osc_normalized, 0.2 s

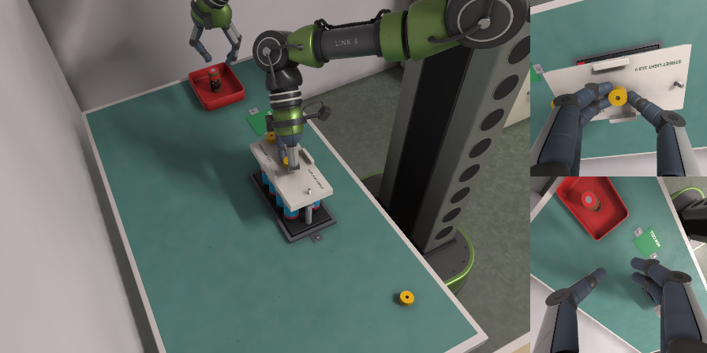R 368 -287 900, 0 0 -100, -85 53 0, 34, tips 0 -26 145, 12 25 147, -12 25 147. L 346 34 832, -2 -1 -100, 28 96 -2, 17, tips 0 18 145, 12 -16 146, -12 -15 146. Base. Camera 635 619 1557, -24 -60 -76, -90 43 -6

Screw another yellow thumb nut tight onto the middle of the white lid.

[0.000, 0.000, 0.000, 0.000, 0.000, 0.000, 0.47, 0.000, 0.000, 0.000, 0.000, 0.000, 0.000, 0.000, 0.000, 0.000, 0.001, -0.007, 0.000, -0.001, -0.003, -0.682, 0.97, 0.000, 0.000, 0.000, 0.000, 0.000, 0.000, 0.000, 0.000, 0.000, 0.000, 0.000, 0.000]
